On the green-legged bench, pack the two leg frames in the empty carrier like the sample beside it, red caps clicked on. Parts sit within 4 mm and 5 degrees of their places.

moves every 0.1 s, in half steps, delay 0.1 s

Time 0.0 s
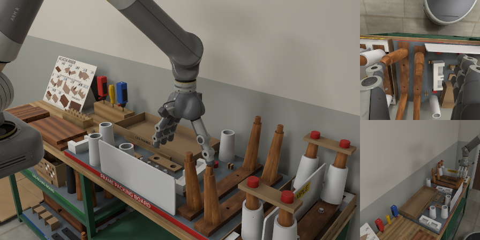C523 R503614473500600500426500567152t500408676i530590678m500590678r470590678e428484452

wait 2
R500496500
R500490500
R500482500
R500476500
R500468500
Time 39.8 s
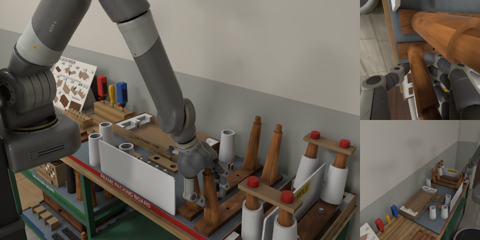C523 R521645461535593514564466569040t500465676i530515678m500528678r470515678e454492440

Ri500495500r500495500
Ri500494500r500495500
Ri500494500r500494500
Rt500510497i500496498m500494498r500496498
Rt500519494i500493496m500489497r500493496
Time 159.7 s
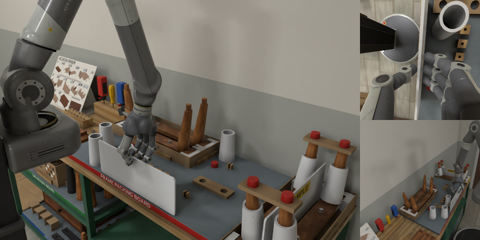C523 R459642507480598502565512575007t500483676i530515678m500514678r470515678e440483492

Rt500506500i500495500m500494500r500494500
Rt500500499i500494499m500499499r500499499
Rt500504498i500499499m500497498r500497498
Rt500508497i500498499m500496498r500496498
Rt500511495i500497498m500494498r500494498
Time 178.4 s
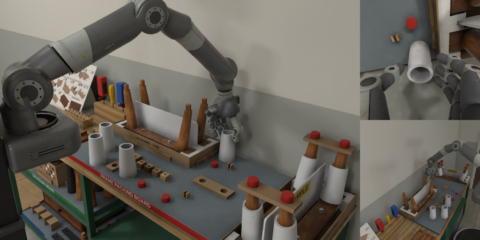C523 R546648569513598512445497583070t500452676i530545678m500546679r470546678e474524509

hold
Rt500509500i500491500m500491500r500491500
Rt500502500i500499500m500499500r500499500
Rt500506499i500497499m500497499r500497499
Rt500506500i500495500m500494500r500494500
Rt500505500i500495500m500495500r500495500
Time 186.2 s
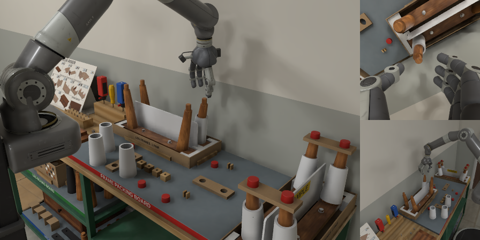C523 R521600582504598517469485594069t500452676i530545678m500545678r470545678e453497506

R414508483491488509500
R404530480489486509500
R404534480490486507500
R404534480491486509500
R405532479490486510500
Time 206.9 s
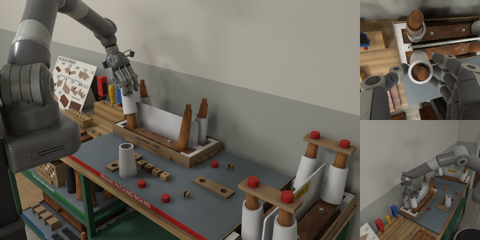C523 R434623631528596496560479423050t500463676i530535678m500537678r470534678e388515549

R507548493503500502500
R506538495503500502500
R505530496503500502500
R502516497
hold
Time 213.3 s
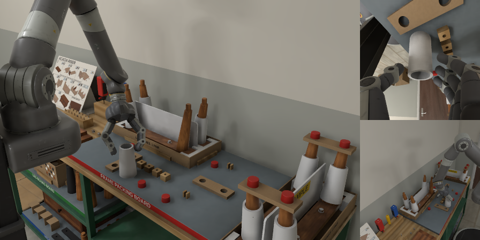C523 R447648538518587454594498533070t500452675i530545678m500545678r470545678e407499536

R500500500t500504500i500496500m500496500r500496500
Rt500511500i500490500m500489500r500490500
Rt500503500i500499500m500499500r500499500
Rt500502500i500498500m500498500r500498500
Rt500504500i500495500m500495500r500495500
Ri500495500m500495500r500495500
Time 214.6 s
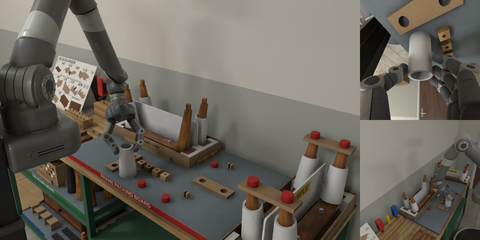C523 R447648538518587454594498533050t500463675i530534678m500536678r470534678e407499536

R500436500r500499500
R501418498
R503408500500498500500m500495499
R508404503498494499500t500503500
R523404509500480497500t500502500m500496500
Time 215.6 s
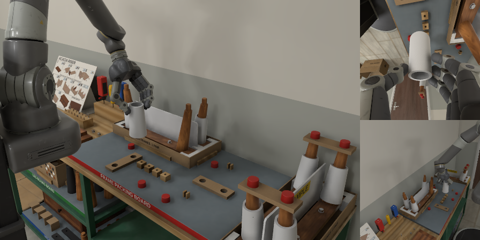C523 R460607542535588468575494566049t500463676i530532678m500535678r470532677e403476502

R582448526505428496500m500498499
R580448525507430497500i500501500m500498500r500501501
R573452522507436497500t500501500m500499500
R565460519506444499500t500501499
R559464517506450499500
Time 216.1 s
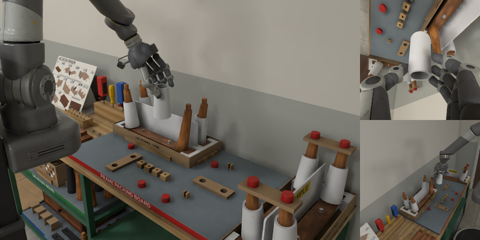C523 R482592550548588500519489598049t500462677i530533678m500535678r470534678e405471485

R554466517507456500500
R547470514504462501500
R541474512504466501500
R540476513504466501500
R539476511503468500500m500498500r500499500e518502496
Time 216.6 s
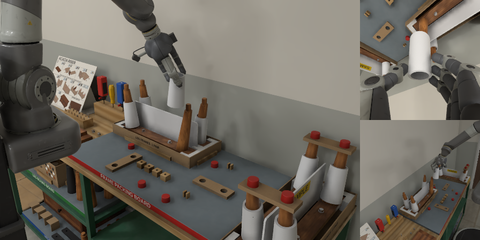C523 R496583556541588525476484596049t500462676i530533678m500535678r470534678e408471480

R539478511503468500500t500502500e522502496
R541476512504464501500e527504500
R544480514504462501500e535506506
R544500514504464501500t500501500
R535518513504470501500
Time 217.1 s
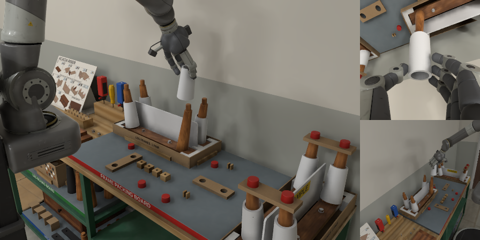C523 R507578559531587538448482584049t500463676i530534678m500535679r470533678e416472481

R515532510
R499534504
R494520501
hold
hold
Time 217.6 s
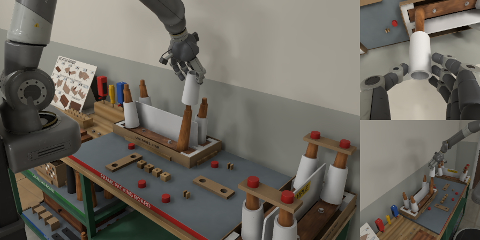C523 R510584561527586543440480578049t500463676i530534678m500535679r470533678e421474483

hold
R496520502
R493542503499498502500
R491566506
R490578510
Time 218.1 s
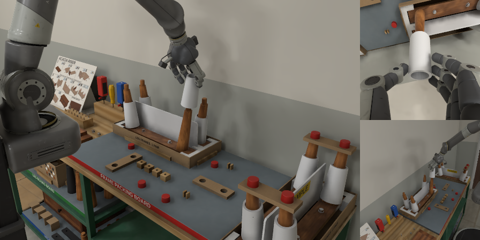C523 R509589561526587542440480578049t500463676i530534678m500535679r470533678e423475485

R487586511
R489588509
R487588508
R489586509
R489586509
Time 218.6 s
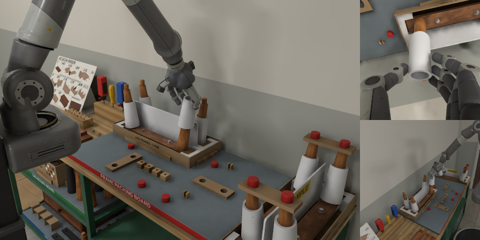C523 R506612564526587542440480578049t500463676i530534678m500535679r470533678e437481490

R489582509
R491566509500500497500
R493550507
R493540507498500496500
R497532505
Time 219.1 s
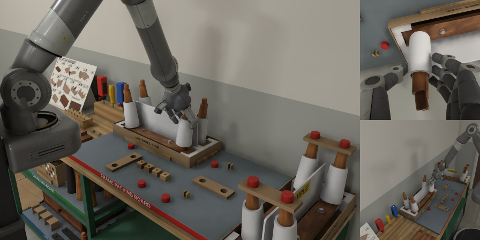C523 R503633567527587542440481578050t500462676i530534678m500535679r470533678e454491492

R498518503498500499500
hold
hold
hold
R500500500t500501500m500498499
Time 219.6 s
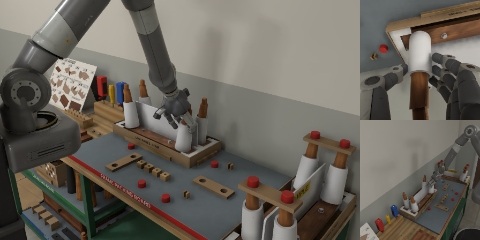C523 R503637567528587541440483578051t500462676i530534678m500536679r470533678e456493494

Rt500501500m500499500
Rt500499500i500501500m500501500r500501500
Rt500498500i500503500m500502500r500503500
Rt500496500i500504500m500503500r500504500
Rt500495500i500505500m500504500r500505500
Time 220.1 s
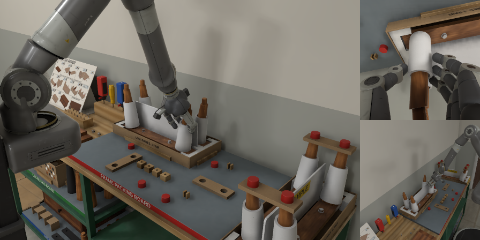C523 R503637567528587541440483578054t500461676i530535678m500538679r470535678e456493494

Rt500493500i500508500m500507500r500509500
Rt500495500
Rm500503499
hold
hold
hold
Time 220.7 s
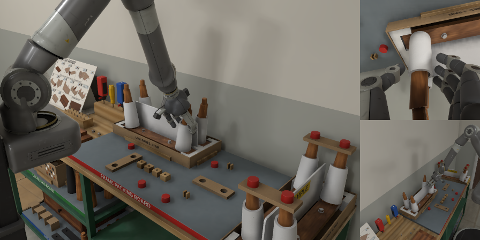C523 R503637567528587541440483578067t500454676i530543678m500544678r470544678e456493494

R500502500
hold
R500496500
R504478498
R505458496
R507440493
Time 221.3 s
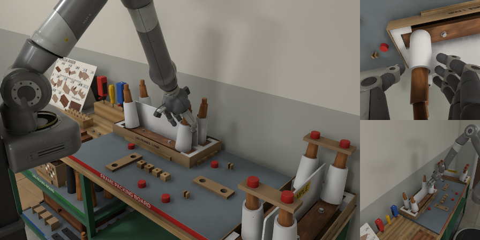C523 R503634567528587541440483578067t500454676i530543678m500544678r470544678e454492494

R509428491
R509422491
R510422490e426464504
R509418491
R507418493499502502500
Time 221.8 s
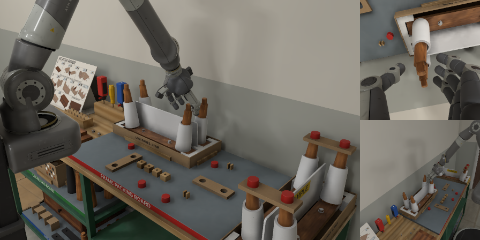C523 R506611565528587541439483578067t500454676i530544678m500544678r470544678e433480493

R512442479498514506500
R518474464497528510500
R521502456495534514500
R522520452494536515500
R522526449494538515500
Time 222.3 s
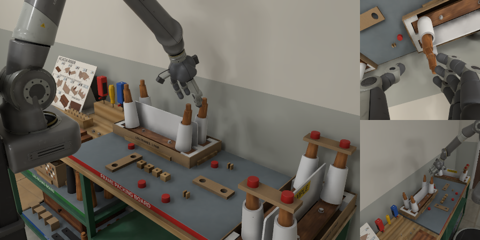C523 R510605555528591531462480590067t500454676i530544678m500544678r470544678e426478495

R523526450494540515500
R524528449496540517500
R527528445496542517500
R528532437493546520500
R532536432492552521500
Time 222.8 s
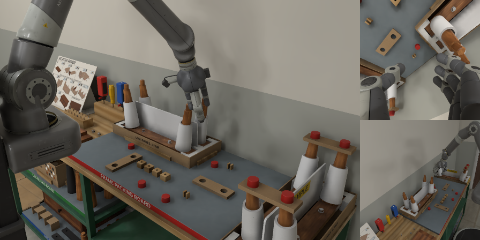C523 R517613539522596516505482598067t500454676i530544678m500544678r470544678e431482502

R537542424493558524500e542538545
R539546417494562525500e555548544
R536556422494558523500
R530566433493548520500
R522576452495534514500
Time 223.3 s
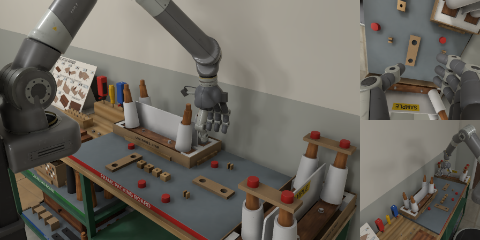C523 R527627518505600502557495582067t500454676i530544678m500544678r470544678e447496513

R514584470497522508500
R507586487499510504500
R502586497500502500500
R500582500
R497578500e531544512
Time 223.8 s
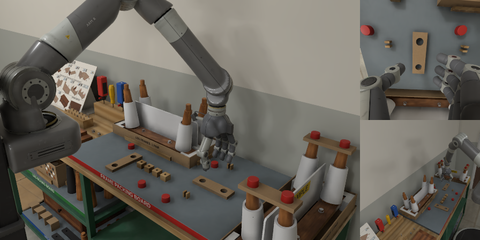C523 R529651514500600501566499575067t500454676i530544678m500544678r470544678e460511516

R498564499e525538510
R500548500
R500524500
hold
hold
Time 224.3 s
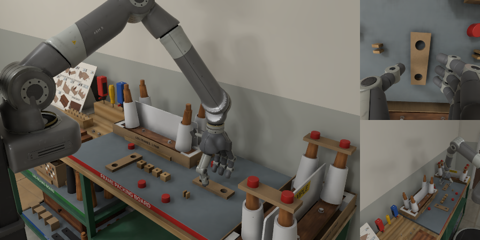C523 R529662514501600501566499575067t500454676i530544678m500544678r470544678e465517518

hold
R500512500t500503500i500497500m500496500r500497500
R500524500t500503499i500499500m500499500r500498499
R502530501t500503500i500497500m500497500r500497500
R502530501t500503500i500499500
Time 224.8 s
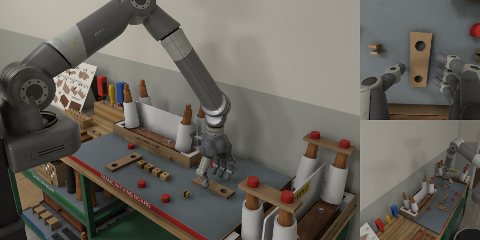C523 R529666514501600501566499575063t500456676i530542678m500542678r470542678e466519518

R500526500t500506499i500497500m500496500r500497500
R500520497t500501500i500499500m500499500r500499500
R498510499t500499500
hold
R500502500t500497500
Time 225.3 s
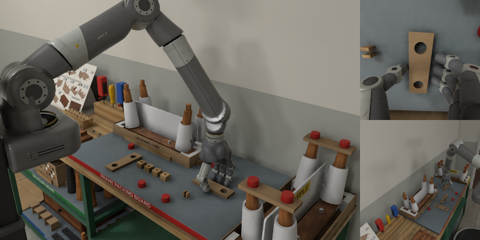C523 R529671514501600501566499575057t500459675i530540678m500540678r470540678e468523518

Rt500497501
Rt500503501i500496500m500496500r500496500
Rt500511500i500488500m500488500r500488500
hold
Rt500504499i500499500m500499500r500499500
Rt500508498i500500499m500500499r500500499
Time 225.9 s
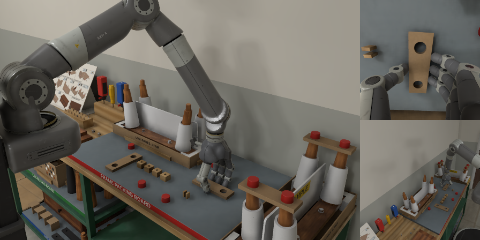C523 R528670513501600500566499575045t500463676i530532678m500532678r470531678e468523518

R500504503t500512497i500498499m500498499r500498499
R500500503r500496499
R500482503t500510498i500496499m500496499
R502460501i500495499m500495499r500495499
R500434500
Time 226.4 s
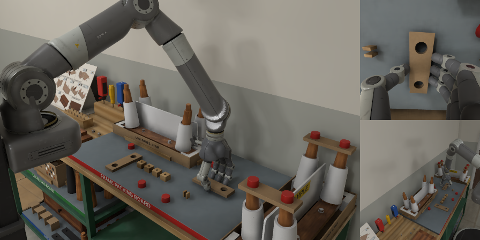C523 R529668514501600501566499575043t500466675i530533678m500533678r470532678e468522518

R498418499
R500406500e457444494
R500400500e455446495
R499398502e455448490
R500398503e455450487
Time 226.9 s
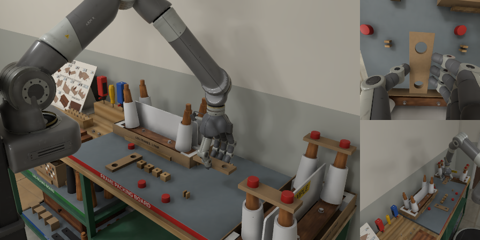C523 R529641514502600501566498575043t500466675i530533678m500533678r470532678e455504515

R498400513500492503500e456454486
R494404525499480502500e458458487
R490412545499468502500e459464488
R485424566499456502500e464472492
R482444580500444500500e472482497
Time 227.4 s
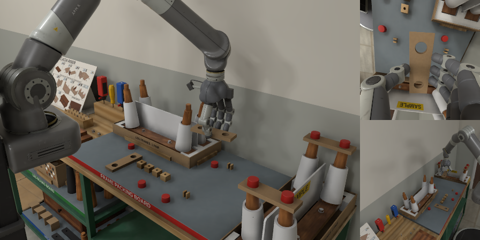C523 R526615523501600502546498589043t500466675i530533678m500533678r470532678e443493511

R480458589500436500500
R480472586499438502500
R482480580499444502500
R483486572500448500500
R486486568502452501500
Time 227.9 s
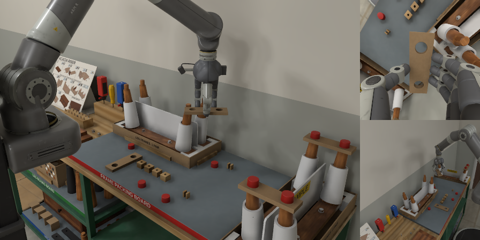C523 R521608544500600501496499600043t500466675i530533678m500533678r470532678e440492512

R485486566502454501500
R485486566500454500500
R482486566500454500500
R484486567501452498500
R484486570503450500500
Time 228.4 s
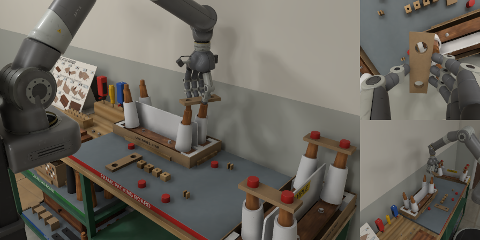C523 R516604565499600501448499585043t500466675i530533678m500533678r470532678e440494516

R486490568502452501500e504518522
R490510549500466500500
R493528527500482500500
R497520508
R500506500
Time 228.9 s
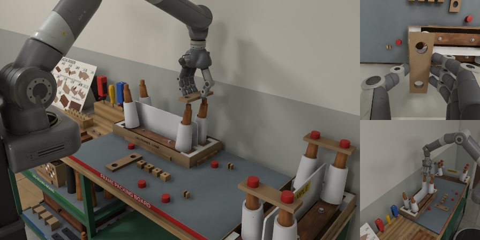C523 R514606576499600501427499568043t500466675i530533678m500533678r470532678e442498520

hold
R500500500500498500500
hold
hold
R501506498
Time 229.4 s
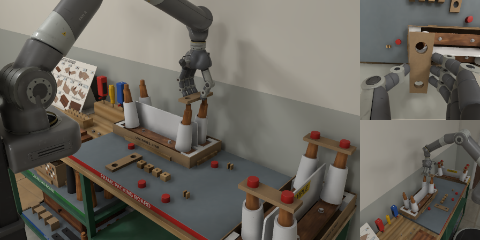C523 R514606576499600501426498567043t500466675i530533678m500533678r470532678e442499520

R502514497500498500500
R502518497
R502516497
R501518498
R500522500
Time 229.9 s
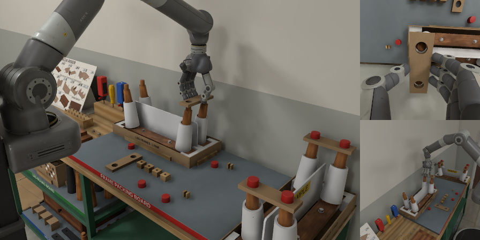C523 R514611575499600501426498567043t500466675i530533678m500533678r470532678e443500521

R500524500
R500522500
R500514500
hold
R498500499
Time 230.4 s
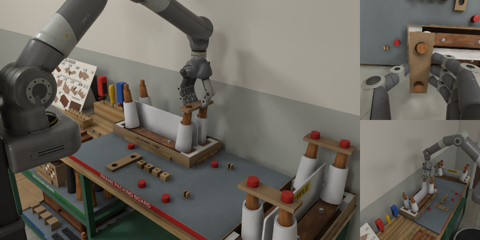C523 R514615575499600501426498567043t500466675i530533678m500533678r470532678e445502522

hold
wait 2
Rt500504499i500497499m500497499r500497499
Rt500501500i500499500m500499500r500499500
Rt500499500i500502500m500502500r500502500
Rt500498500i500503500m500503500r500503500
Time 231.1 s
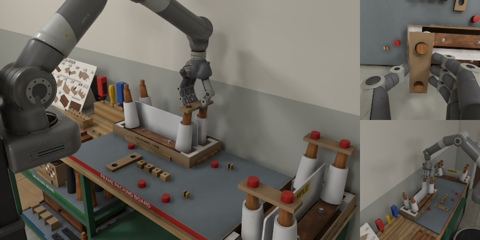C523 R514615575499600501426498567045t500464676i530533678m500533678r470533678e444502522

Rt500496500i500504500m500504500r500504500
R500500500t500494500i500506500m500506500r500506500
hold
Rt500496500
hold
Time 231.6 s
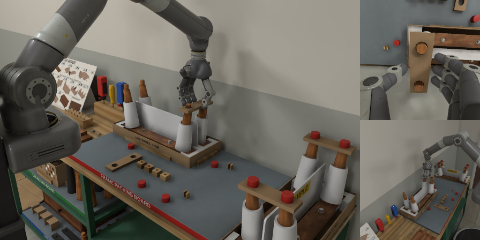C523 R514615575499600501426498567058t500458675i530540678m500540678r470540678e444502522

hold
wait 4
R500490500
R500472500
R498446499
R498424499
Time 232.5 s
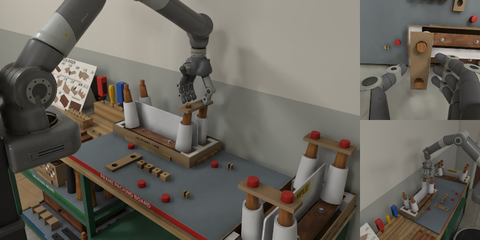C523 R514609575499600501426498567059t500458675i530540678m500540678r470540678e443499520

R475438494
R439478486
R412512479
R403528477
R404534476e450468484
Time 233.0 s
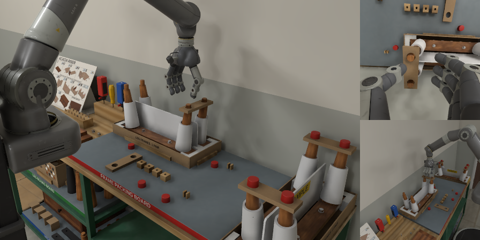C523 R497604571499600501425499567059t500458675i530540678m500540678r470540678e432488513

R406536477
R403536477
R404536476
R407534475
R406534477
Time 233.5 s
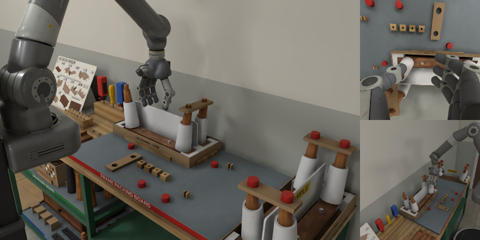C523 R473613565499600501426499567059t500458675i530540678m500540678r470540678e422483509

R406536477
R406538477
R412544479
R422556481
R442568485
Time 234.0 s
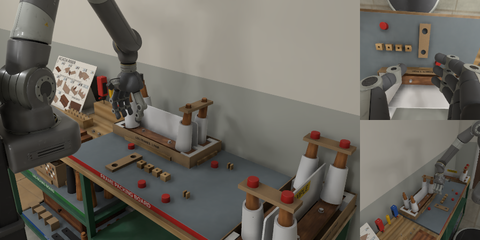C523 R448625559499600501426499567059t500458675i530540678m500540678r470540678e414479506

R463578490e506526551
R481582496
R494582498
R501582498
R500578500
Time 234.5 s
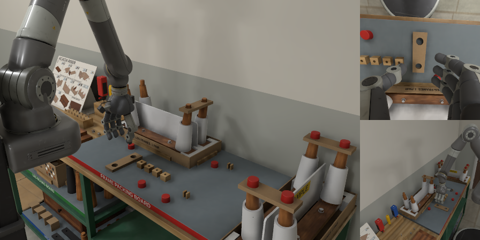C523 R441650557499600500426499567059t500458675i530540678m500540678r470540678e419490523

R498568499
R498554499
R500534500
hold
hold
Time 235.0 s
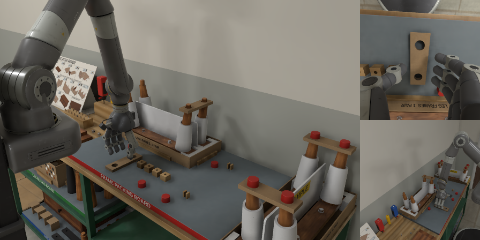C523 R440662557499600500426499567059t500458675i530540678m500540678r470540678e425499531

hold
R500500500
R500508500
R501520498
R501528498501500498500
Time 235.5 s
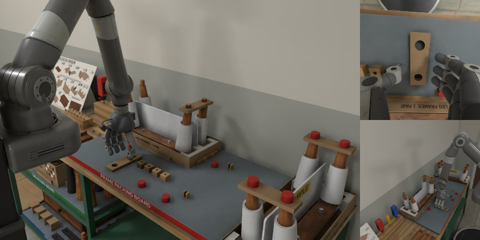C523 R441664557499600501426499567059t500458675i530540678m500540678r470540678e426500532

R501530498
R501528498
R501522498
R502514501
hold
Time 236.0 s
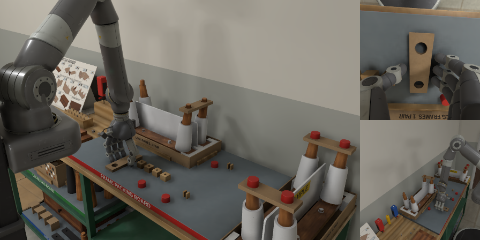C523 R441671556499600501426499567059t500458675i530540678m500540678r470540678e429505535

hold
Rt500508500i500492500m500492500r500492500
R500502500t500511500i500489500m500489500r500489500
Rt500511500i500489500m500490500r500490500
Rt500503500i500501500m500501500r500500501
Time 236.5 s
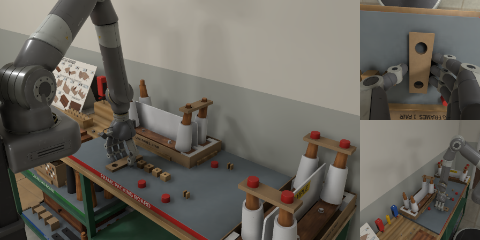C523 R441671556500600501426499567048t500461676i530532678m500532678r470532678e429505536

Rt500507499i500500499m500499500r500499500
Rt500511497i500498499m500497499r500497499
R498492503t500512497i500496499
R499472502i500496500m500496499r500496499
R500446500i500495500m500495499r500495499
